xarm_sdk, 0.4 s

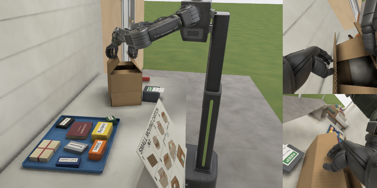R 426 57 299, -1 0 -100, 1 100 0, 24, tips 13 21 105, 17 57 105, 3 58 105, -10 57 102, -19 59 91. L 554 131 299, 1 0 -100, -82 57 -1, 16, tips 8 -28 102, 18 -57 106, 3 -57 106, -10 -58 102, -23 -60 92. Base. Camera -70 1667 746, 25 -88 -40, -96 -27 1
right.set_servo_cartesian([425.8, 56.9, 299.3, -179.9, -0.4, 179.4])
right.set_gripper_position(253)
right.move_thumb(12.8, 21.0, 104.8)
right.move_index(17.3, 57.2, 105.2)
right.move_middle(3.5, 58.0, 104.9)
right.move_ring(-9.7, 57.1, 101.6)
right.move_little(-19.4, 58.6, 91.2)
left.set_servo_cartesian([553.7, 131.0, 298.9, -179.7, 0.4, -124.8])
left.set_gripper_position(172)
left.move_thumb(7.6, -28.3, 102.5)
left.move_index(18.2, -57.0, 105.7)
left.move_middle(3.3, -57.4, 105.6)
left.move_ring(-10.3, -58.4, 101.7)
left.move_little(-22.9, -59.9, 92.1)
base.move(0.0, 0.0, 0.0)

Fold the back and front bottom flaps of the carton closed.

right.set_servo_cartesian([477.3, 37.6, 255.6, -179.9, -0.1, 179.1])
right.set_gripper_position(255)
right.move_thumb(13.0, 20.6, 104.7)
right.move_index(17.3, 57.4, 105.3)
right.move_ring(-10.7, 58.5, 101.9)
right.move_little(-24.7, 60.4, 92.2)
left.set_servo_cartesian([499.7, 156.5, 255.1, -180.1, 0.1, -124.8])
left.set_gripper_position(305)
left.move_thumb(18.1, -14.9, 105.5)
left.move_index(18.1, -57.1, 105.7)
left.move_middle(3.3, -58.0, 105.1)
left.move_ring(-10.3, -58.9, 101.7)
left.move_little(-22.8, -60.5, 92.1)
base.move(-0.1, 0.1, 0.0)
